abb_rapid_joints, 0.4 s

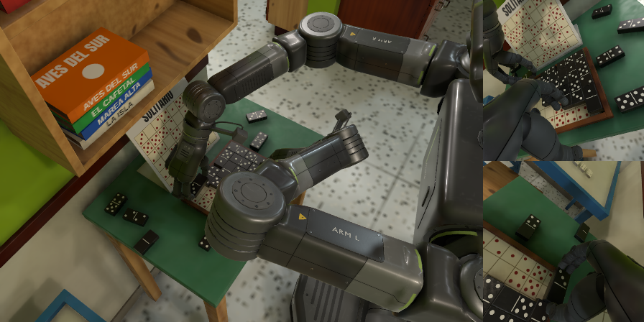R joints 94 12 -91 69 98 -59 -24, 567 47 56, -4 -12 -99, 23 96 -13, 51, tips 15 13 124, 23 79 125, 6 79 125, -10 43 56, -22 42 50. L joints 111 6 -110 126 57 -88 125, 370 -32 67, 0 1 -100, -100 1 0, 64, tips 15 -7 125, 24 -86 125, 6 -86 125, -10 -40 66, -21 -39 59. Torso joints 185. Base. Camera 301 473 877, 19 -53 -83, -94 -34 0
T_ROB_R: MoveAbsJ [94.0,12.3,-91.1,68.6,97.7,-58.5,-23.6], vmax, fine, tool0;
T_ROB_R: g_MoveTo 51.1;
T_ROB_R: Set_thumb [15.2,13.0,124.3];
T_ROB_R: Set_index [23.5,79.0,125.4];
T_ROB_R: Set_middle [6.4,79.2,125.3];
T_ROB_R: Set_ring [-9.9,42.9,55.7];
T_ROB_R: Set_little [-21.8,41.9,50.5];
T_ROB_L: MoveAbsJ [111.3,6.0,-110.4,126.1,56.6,-87.8,125.0], vmax, fine, tool0;
T_ROB_L: g_MoveTo 64.2;
T_ROB_L: Set_thumb [15.2,-7.0,124.5];
T_ROB_L: Set_index [24.2,-86.1,125.4];
T_ROB_L: Set_middle [6.1,-86.2,125.5];
T_ROB_L: Set_ring [-9.7,-40.4,65.7];
T_ROB_L: Set_little [-20.9,-39.4,59.3];
Set_torso [185.0];
Set_base [0.0,0.0,0.0];

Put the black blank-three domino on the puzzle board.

T_ROB_R: MoveAbsJ [93.8,11.4,-91.4,67.7,97.2,-58.5,-23.5], vmax, fine, tool0;
T_ROB_R: g_MoveTo 36.4;
T_ROB_R: Set_thumb [16.1,28.0,122.4];
T_ROB_R: Set_index [22.7,70.5,124.3];
T_ROB_R: Set_middle [6.3,71.9,124.0];
T_ROB_R: Set_ring [-10.1,42.3,56.0];
T_ROB_R: Set_little [-21.3,41.5,50.7];
T_ROB_L: MoveAbsJ [111.2,5.8,-110.3,125.9,56.6,-87.8,124.9], vmax, fine, tool0;
T_ROB_L: g_MoveTo 64.4;
T_ROB_L: Set_thumb [15.3,-7.5,124.5];
T_ROB_L: Set_index [24.1,-86.3,125.4];
T_ROB_L: Set_middle [6.1,-86.4,125.5];
T_ROB_L: Set_ring [-9.7,-40.3,65.2];
T_ROB_L: Set_little [-20.7,-39.4,59.5];
Set_base [0.1,0.1,0.0];
